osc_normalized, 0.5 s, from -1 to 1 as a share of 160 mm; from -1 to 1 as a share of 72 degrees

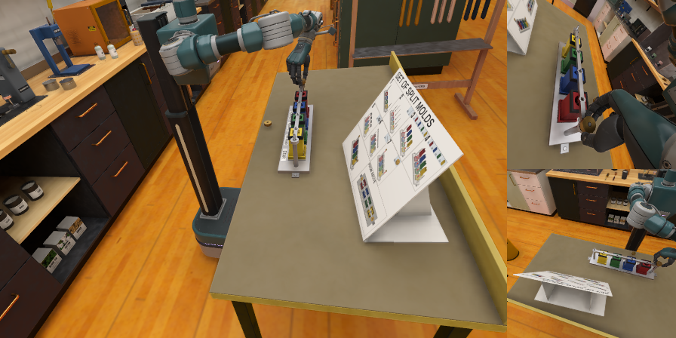R 445 75 989, 0 0 -100, -45 -89 0, 26, tips 14 25 125, 24 67 126, 7 66 126, -10 40 66, -21 39 60. Base. Camera 592 -1074 1481, -27 73 -62, 96 23 -14

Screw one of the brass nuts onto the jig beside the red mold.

[0.003, 0.001, -0.002, -0.002, -0.002, -0.554, 0.79, 0.008, 0.038, -0.024, -0.006, -0.001, -0.013, 0.000, 0.007, -0.018, 0.000, -0.001, -0.024, 0.005, 0.007, -0.026, 0.000, 0.000, 0.000]
